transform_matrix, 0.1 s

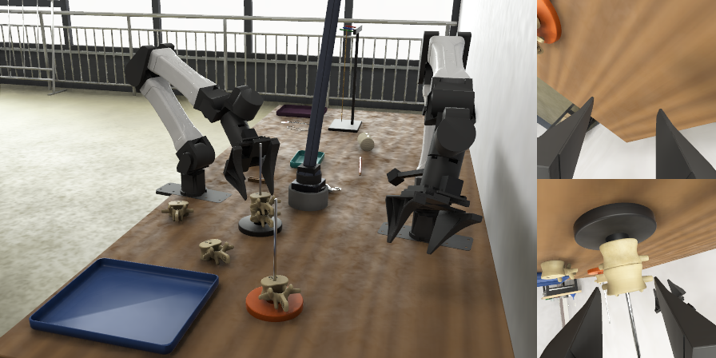R 168 -59 79, 52 67 -53, -78 62 1, 64. L 331 313 110, 49 -6 -87, -49 81 -33, 75. Camera 1216 448 538, -85 -39 -34, -42 91 1
right matrix: -0.340 -0.782 0.522 0.168 -0.411 0.623 0.666 -0.059 -0.846 0.011 -0.533 0.079; gripper: 0.064
left matrix: -0.723 -0.492 0.485 0.331 -0.590 0.805 -0.062 0.313 -0.360 -0.331 -0.872 0.110; gripper: 0.075

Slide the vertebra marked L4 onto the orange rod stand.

right matrix: -0.339 -0.781 0.524 0.174 -0.413 0.624 0.663 -0.052 -0.845 0.008 -0.535 0.074
